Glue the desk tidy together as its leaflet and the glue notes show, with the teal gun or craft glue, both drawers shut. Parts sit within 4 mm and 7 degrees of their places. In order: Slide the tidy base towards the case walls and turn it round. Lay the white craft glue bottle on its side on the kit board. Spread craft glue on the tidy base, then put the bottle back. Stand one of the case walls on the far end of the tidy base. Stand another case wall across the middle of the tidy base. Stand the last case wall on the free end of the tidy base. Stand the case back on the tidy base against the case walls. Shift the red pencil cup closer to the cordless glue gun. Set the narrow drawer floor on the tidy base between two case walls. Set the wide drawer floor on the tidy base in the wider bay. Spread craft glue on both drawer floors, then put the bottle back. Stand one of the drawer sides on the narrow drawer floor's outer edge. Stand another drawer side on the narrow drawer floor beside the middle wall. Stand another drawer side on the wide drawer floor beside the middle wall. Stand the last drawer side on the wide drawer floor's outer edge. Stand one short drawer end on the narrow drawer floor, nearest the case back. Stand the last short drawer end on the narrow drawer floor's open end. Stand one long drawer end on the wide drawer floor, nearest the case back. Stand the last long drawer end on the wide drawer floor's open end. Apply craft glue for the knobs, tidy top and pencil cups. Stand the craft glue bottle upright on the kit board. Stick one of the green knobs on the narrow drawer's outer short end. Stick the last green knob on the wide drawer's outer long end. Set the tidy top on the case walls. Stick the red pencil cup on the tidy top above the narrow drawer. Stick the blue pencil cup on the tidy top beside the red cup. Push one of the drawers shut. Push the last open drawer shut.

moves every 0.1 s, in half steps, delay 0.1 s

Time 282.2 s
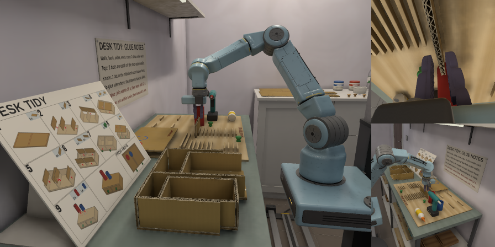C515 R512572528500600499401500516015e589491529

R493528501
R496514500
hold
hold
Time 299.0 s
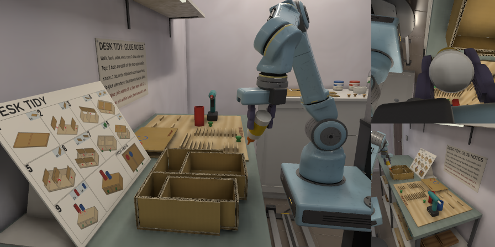C515 R547546404496600508402498479037e583478473

R514504485505464503500
R513504484505464503500
R513504484507464504500
R512506486507464504500
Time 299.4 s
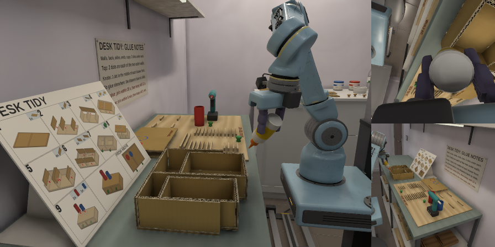C515 R551547401492599510412498452037e581478470

R513508489505464503500
R510512489505464503500
R507514490505466503500e487508495
R506516492504470502500
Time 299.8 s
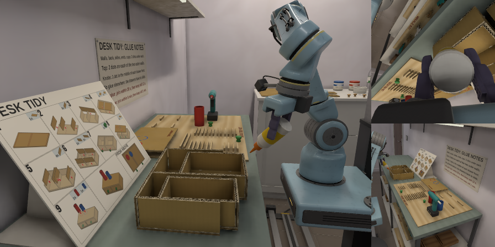C515 R553549398486598512428499430037e580479468

R505520496504476502500
R505532496502484501500
R499542497502492501500
R490540506
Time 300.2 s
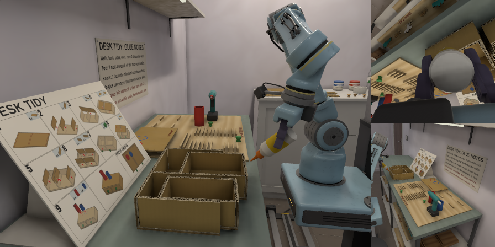C515 R554554396483598512443500418037e577481467

R486530509
R489518508
hold
hold
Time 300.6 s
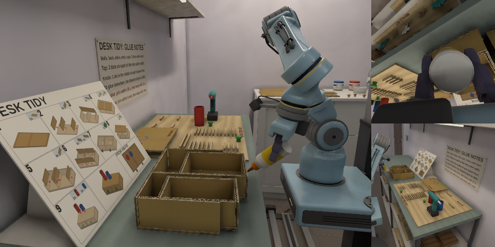C515 R552561398482598512444500417037e573483467

R500498500500500500490
hold
hold
hold
